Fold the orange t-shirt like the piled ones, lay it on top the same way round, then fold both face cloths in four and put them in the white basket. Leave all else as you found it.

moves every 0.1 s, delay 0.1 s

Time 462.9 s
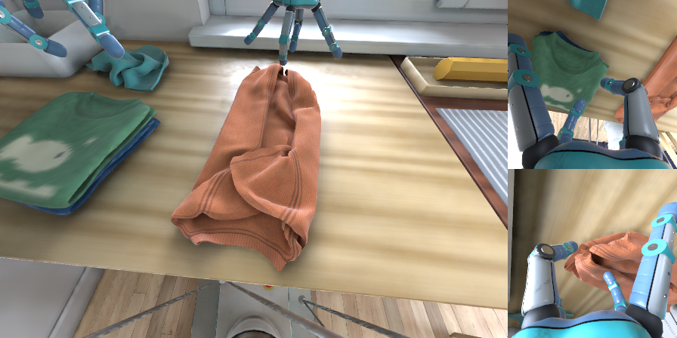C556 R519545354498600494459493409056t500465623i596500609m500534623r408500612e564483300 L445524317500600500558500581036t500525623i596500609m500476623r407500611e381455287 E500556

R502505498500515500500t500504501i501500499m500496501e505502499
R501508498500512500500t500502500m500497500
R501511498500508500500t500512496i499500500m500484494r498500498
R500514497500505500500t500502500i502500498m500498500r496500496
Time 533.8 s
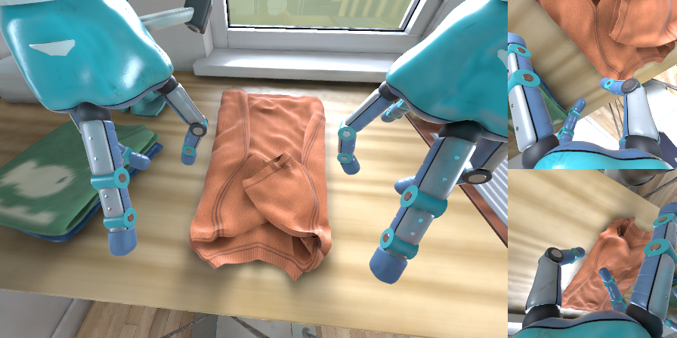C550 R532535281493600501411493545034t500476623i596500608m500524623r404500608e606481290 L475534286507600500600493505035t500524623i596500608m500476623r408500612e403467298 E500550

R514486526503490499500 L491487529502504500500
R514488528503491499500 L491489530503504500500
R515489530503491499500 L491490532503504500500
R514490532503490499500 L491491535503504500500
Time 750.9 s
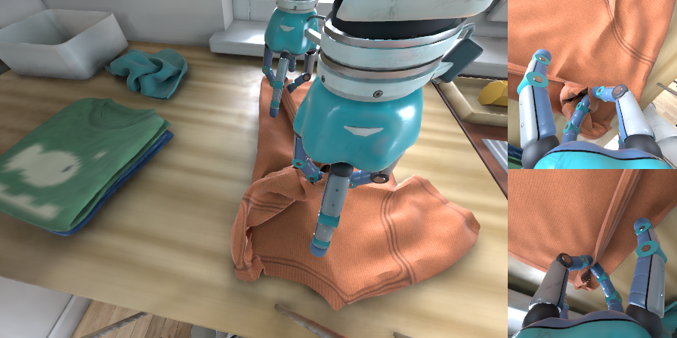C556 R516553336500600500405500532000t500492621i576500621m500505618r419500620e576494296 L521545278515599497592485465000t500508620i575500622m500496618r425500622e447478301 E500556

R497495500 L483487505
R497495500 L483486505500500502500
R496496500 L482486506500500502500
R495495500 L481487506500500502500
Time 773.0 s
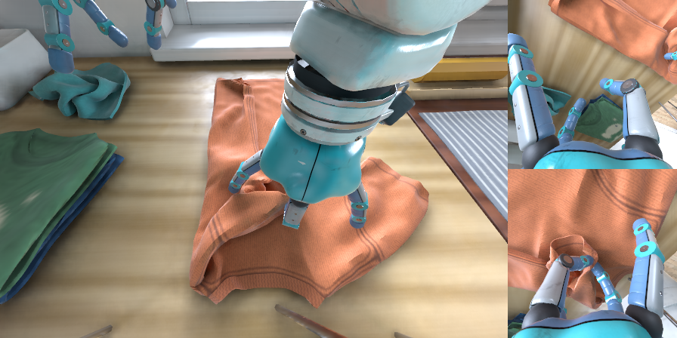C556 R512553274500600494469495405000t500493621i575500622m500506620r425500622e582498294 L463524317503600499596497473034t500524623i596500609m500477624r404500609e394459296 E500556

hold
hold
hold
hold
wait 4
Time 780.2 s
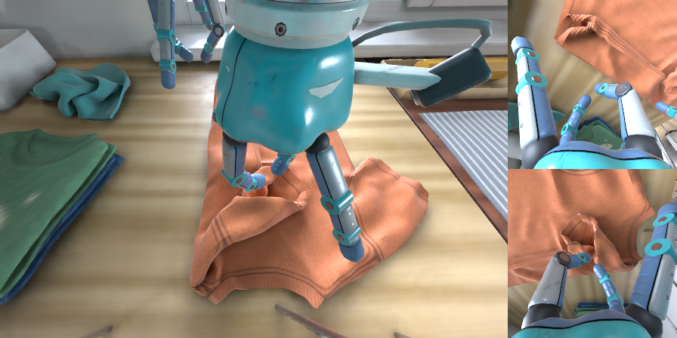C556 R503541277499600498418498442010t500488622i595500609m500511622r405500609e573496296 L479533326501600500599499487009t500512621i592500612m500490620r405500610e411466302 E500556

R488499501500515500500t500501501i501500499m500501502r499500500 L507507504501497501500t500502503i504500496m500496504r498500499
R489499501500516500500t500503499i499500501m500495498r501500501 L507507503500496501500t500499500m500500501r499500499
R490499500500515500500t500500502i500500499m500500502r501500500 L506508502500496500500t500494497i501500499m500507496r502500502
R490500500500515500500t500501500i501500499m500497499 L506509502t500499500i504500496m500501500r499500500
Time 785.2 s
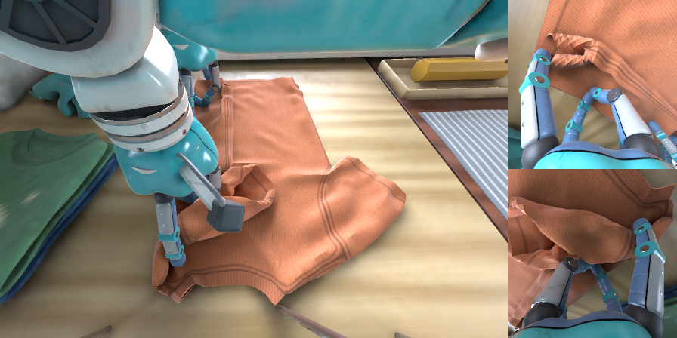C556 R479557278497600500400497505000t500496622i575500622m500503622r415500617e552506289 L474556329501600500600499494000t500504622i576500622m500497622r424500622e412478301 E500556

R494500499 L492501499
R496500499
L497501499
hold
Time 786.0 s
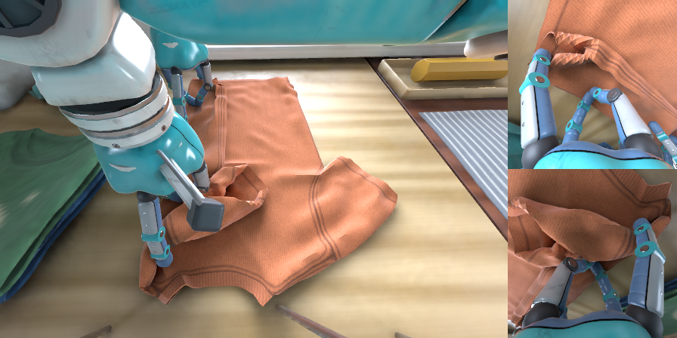C556 R477555278497600500400497505000t500496622i575500622m500503622r415500617e550505288 L472555329500600500600500494000t500504622i576500622m500497622r425500622e410477300 E500556

R501470501t500502497i513500493m500496496r496500497 L500474500t500498498i512500493m500505496r486500492
R505470501500499500500t500493500i515500491m500508500r491500492 L502473500500499500500t500507500i515500491m500492500r484500490
R509473502500498500500t500495500i513500491m500506501r490500492 L505475500500497500500t500504501i514500490m500494501r487500491
R518476503500497500500t500492501i510500493m500510502e516480514 L510477501501496501500t500508501i511500492m500490501r490500493
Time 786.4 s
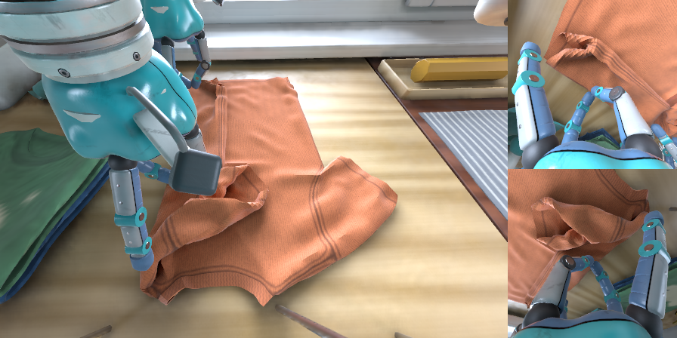C556 R478543279496600500400497504001t500492622i588500615m500506621r412500615e550501291 L472545329500600500600500495000t500508622i588500615m500494622r412500614e408472301 E500556

R528478504500496500500i507500494e526478516 L517478502501496501500t500504501m500494501
R538480505500496500500t500493501m500507501r495500496e536483514 L524480503501496500500t500507500m500492500
R545483506500496500500t500496500r495500496e543480513 L528482504501496500500t500503500m500496501
R549486506500496500500t500495500i502500498m500506500r497500497e550479510 L530485505501496500500t500506500m500493501
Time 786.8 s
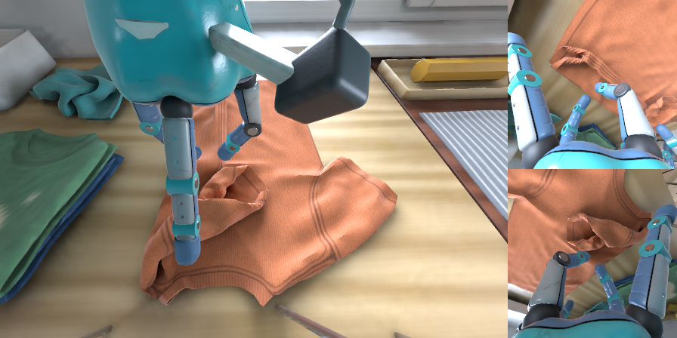C556 R491534281496600500400496499017t500484623i594500611m500515623r407500611e560493297 L480536330500600502600500501016t500515623i597500608m500486623r404500609e413468303 E500556

R550488506500496500500t500497500i502500498m500504500r498500498e551486503 L532487506501495500500t500503500m500496500
R547492505500496500500t500495500i502500498m500505500r498500498 L531492505501495500500t500505500m500494500
R544496504500496500500m500504500r498500498 L529495504501496501500t500503500m500497500
R542498504499496500500i502500498 L529497505502497501500t500503500m500497500
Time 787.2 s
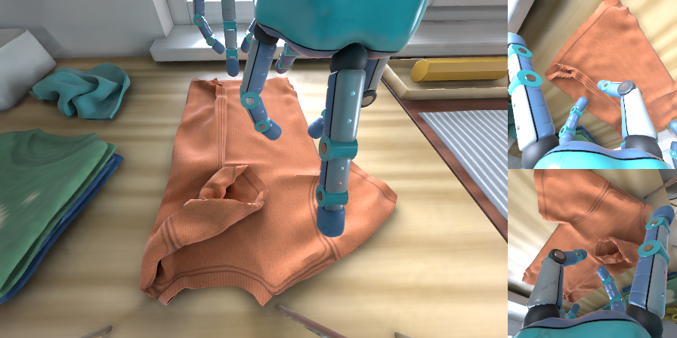C556 R512530284495600500400495493027t500479623i593500612m500520623r406500611e582487298 L493532333499600502600501508027t500520623i597500608m500480623r404500609e426466305 E500556

R541500504499496500500t500498500i502500498m500502500 L530498505502497500500t500502500m500497500
R541501504499496500500i502500498 L530500505501496500500m500498500
R540503504500497500500i502500498m500501500r498500498 L530501506501496500500t500501500m500498500
R536504503500497500500i502500498m500501500 L528502505501497500500t500501500
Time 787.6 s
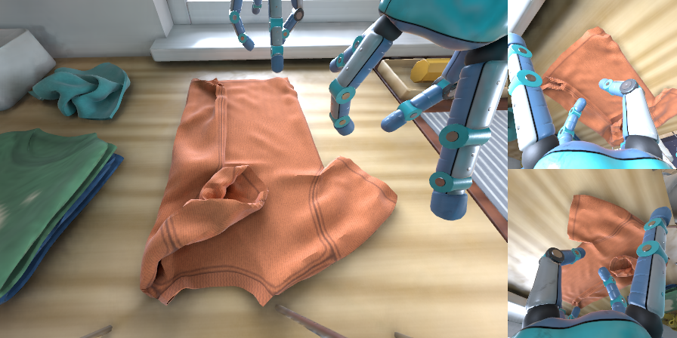C556 R530531286495600499401495487032t500477623i591500613m500522623r407500612e602484292 L506532335498600504599501514032t500523623i597500608m500477623r404500609e440467304 E500556

R531505502500497500500 L524503504501498501500
R524504501i504500497r498500498 L518503504501498500500
R518504501499499500500 L514502503
R509502500r498500498 L508500501501499500500
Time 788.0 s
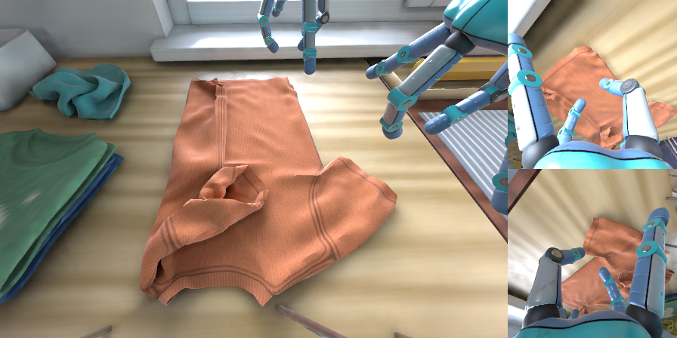C556 R543533287495600498401494484033t500477623i591500613m500523623r409500613e617482284 L516534337498600504598502517034t500523623i597500608m500476623r404500609e454469301 E500556

Ri503500497
Ri503500497
Ri503500497
Rr496500497
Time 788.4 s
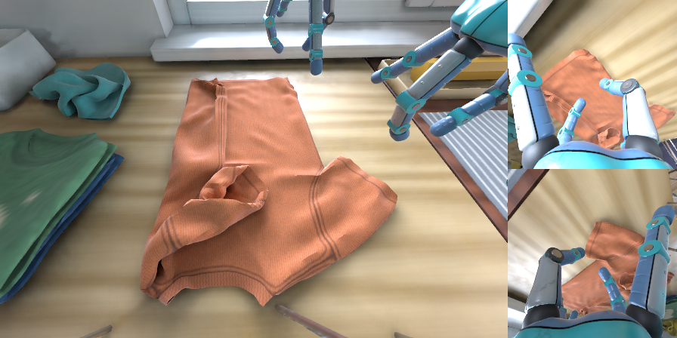C556 R544534287495600497402494483033t500477623i593500611m500523623r410500614e619482282 L517534338497600505598502518034t500523623i597500608m500476623r404500609e457469300 E500556

R499502500 L501503498
R498507499 L501507497
R498512498r497500497 L502511496500501500500
R497515498501500500500r497500497 L503514495
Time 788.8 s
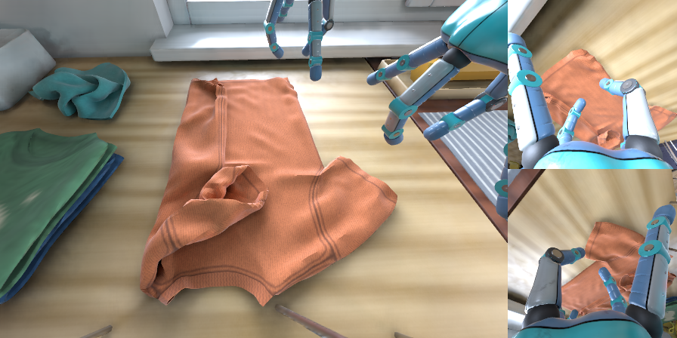C556 R544536287495600497402494483033t500477623i593500611m500523623r407500611e619483282 L518537337497600505598502518034t500523623i597500608m500476623r404500609e457470300 E500556

R496519498r497500497 L504518494
R497522499 L504521495499500499500
R498523499 L503523496
R498523499 L502523496
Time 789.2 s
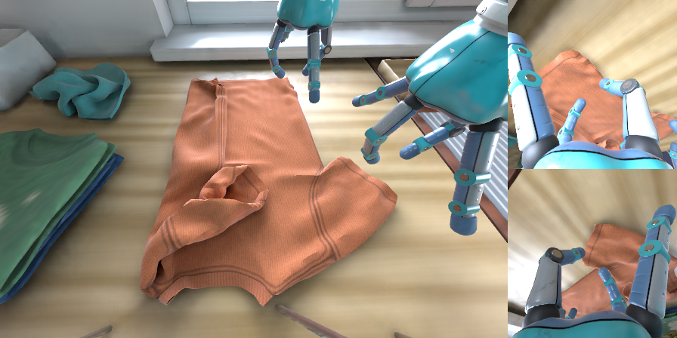C556 R543546286495600498402495483033t500477623i594500611m500523623r407500611e617488281 L519545335498600504598501517034t500523623i597500608m500476623r404500609e459475298 E500556

R498520499 L502519497
R499517499 L501517497500501500500
R499513499 L500513498
R500510499 L500509499
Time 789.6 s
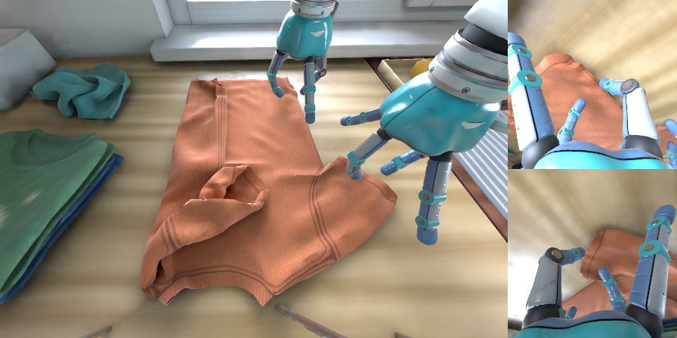C556 R542555286495600498402495483033t500477623i594500611m500523623r407500611e616494279 L520554334498600503599501517034t500523623i597500608m500476623r404500609e461480296 E500556

L500504499
R500500499
hold
hold
hold
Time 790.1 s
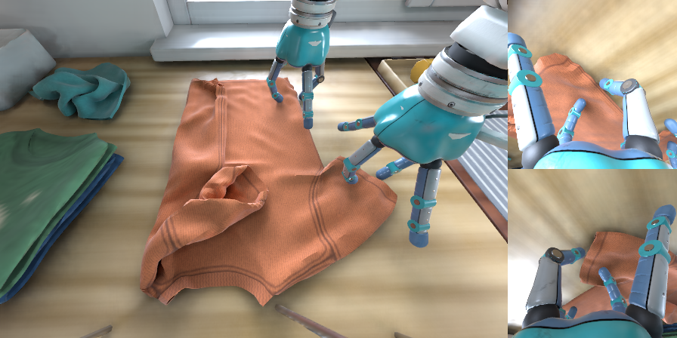C556 R542557286495600498402495483033t500477623i594500611m500523623r407500611e616495279 L520556334498600504599501516034t500523623i597500608m500477623r404500609e462482295 E500556

R500500499 L500499500
L500500500
R500501499
R500501500 L500500499
R500501500
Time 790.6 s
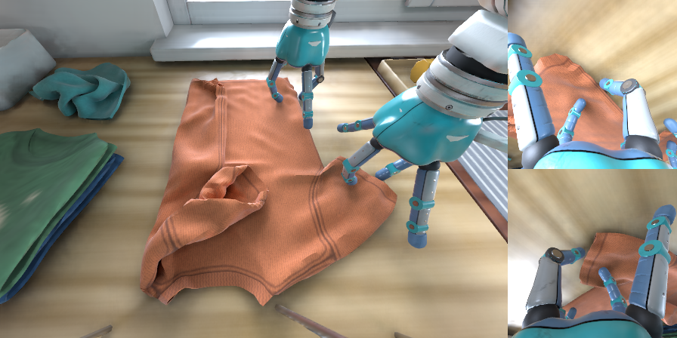C556 R542557286495600498402495483033t500477623i594500611m500523623r407500611e616496279 L520557334498600504599501517034t500523623i597500608m500477623r404500609e462482295 E500556

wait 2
R499501499t500502500i502500498m500496499r497500497 Lt500497499m500503499
Rt500505498i501500499m500490496r499500499 L500501499t500494497i498500502m500508497r501500501
R498500499t500510496i498500501m500484493r501500501 L499501499t500489495i496500504m500514494r504500503
R498500499500500501500t500515493i497500502m500478489r503500502 Lt500485493i494500505m500520490r506500505
Rt500514494i496500503m500482490r504500503 L498499499t500487494i494500505m500519490r505500504
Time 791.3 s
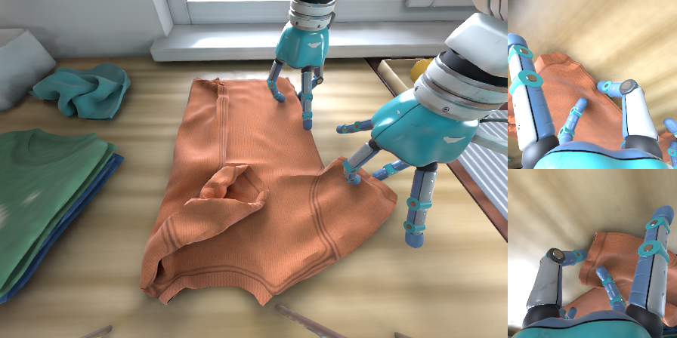C556 R542558286495600498402495483019t500482621i592500612m500515620r408500612e616496279 L520557334498600503599501516021t500517621i595500610m500483620r405500610e462483295 E500556

R499500499i497500502r505500503 L498499499t500491496i495500504m500513493r505500504
R498500499t500506498m500492497r506500504 Lt500494498i495500504m500508497r505500504
R498500499i499500500r506500504 L499500499i495500503m500509496r506500504
R499500499t500508497m500491496r506500503 L499501499t500492497m500510495
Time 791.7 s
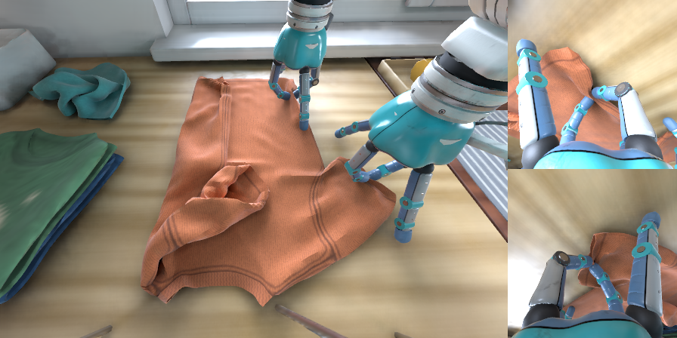C556 R541558286495600498402494483000t500491618i584500618m500503615r414500616e615497279 L519557334498600504599501517000t500508618i589500615m500495616r411500615e461483295 E500556

R499501499t500508497m500493497r505500503 L498501499t500491496i497500502m500510495
R498501499t500508497m500494498r505500502 L498501499t500490496i495500503m500511495r505500503
Rt500505499m500497501r505500502 L498501499t500492497m500509497r506500503
R498501499t500506498m500495499r504500502 L498501499t500490495i497500502m500512494
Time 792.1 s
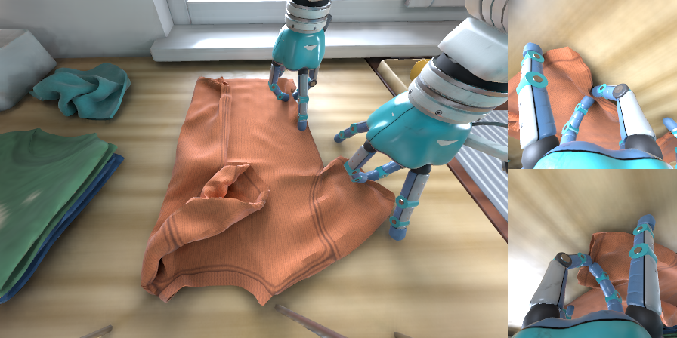C556 R540558286495600499402494483000t500491620i581500620m500503616r420500620e615497279 L519558334498600503599501517000t500508620i584500618m500495617r414500617e461483296 E500556

Rm500495499r503500501 L498501499t500490495i498500501m500511494r506500503
R498502499t500511494m500489493r501500501 L497501499t500488493m500515491r506500503
R498501499t500512493m500487491 Lt500487492m500516490r506500503
Rt500513492m500485490 L497501500i499500500m500516489r506500503
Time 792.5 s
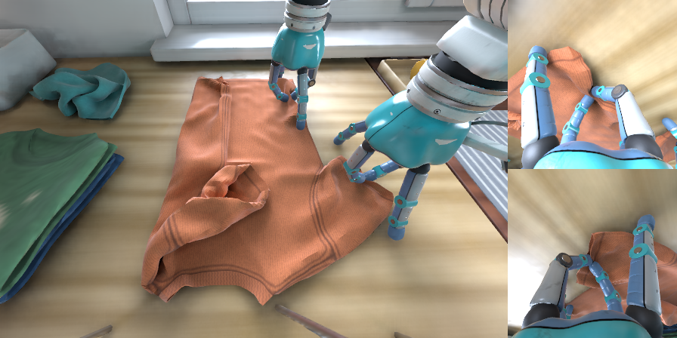C556 R540558286495600499402495483000t500491621i581500620m500503618r424500622e614497280 L518557334499600503599501516000t500508621i580500620m500495619r418500618e460483296 E500556

R499500499t500513492r501500500 Lm500516489
R499500499 L497501500i498500501
R499501499 L497501499i497500501
R499501499
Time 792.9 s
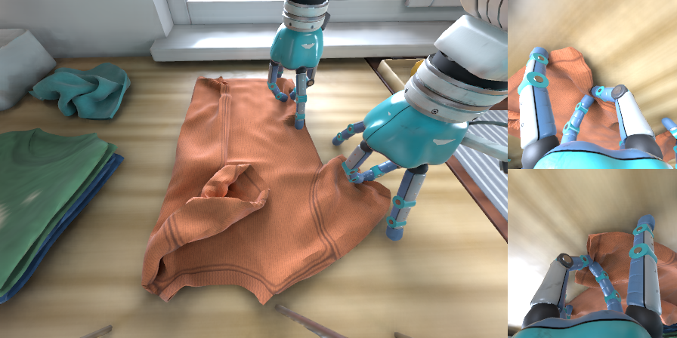C556 R539558286495600499402494483000t500492621i581500620m500503618r425500622e614497280 L517557334499600503599501516000t500508621i579500621m500495619r419500619e459482296 E500556

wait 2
R500500499
Rt500513492m500484488
R500501499 L499500500
hold
Lr505500502
hold
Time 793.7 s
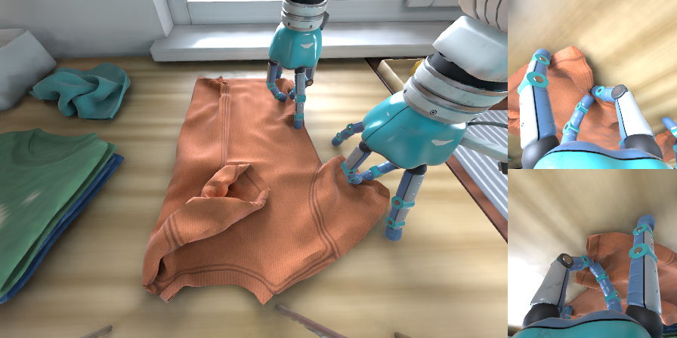C556 R539558286495600499402494483000t500492621i581500620m500504619r425500622e614497280 L517557334498600503599501517000t500508621i576500622m500495619r420500619e458482297 E500556

hold
Lr503500502
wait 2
R500500499 Lr504500502
R500498499 L499500499
R499495499 L499498499
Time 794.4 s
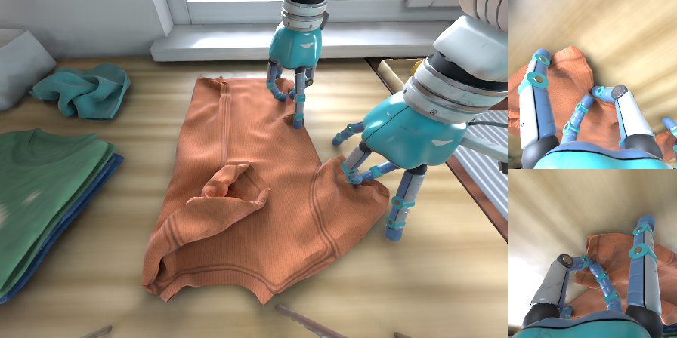C556 R539558286495600499402494483000t500493621i581500620m500504619r425500622e614497280 L517557334499600503599501517000t500508621i576500622m500495619r421500620e458482297 E500556

R499491499m500483488 L499496500
R499488499 L498495500
R498485500 L498493500
R497483500 L498492500
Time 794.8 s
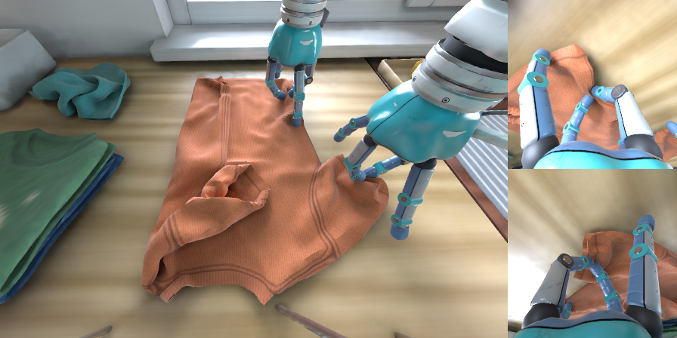C556 R539554286495600498402494483000t500493621i581500620m500504619r425500622e613496280 L516556334498600503599501517000t500508621i576500622m500495619r424500621e457482297 E500556

R496484499 L499492500
R496485498 L498492500
R495485499500499500500 L497493499
R494485499 L497493499
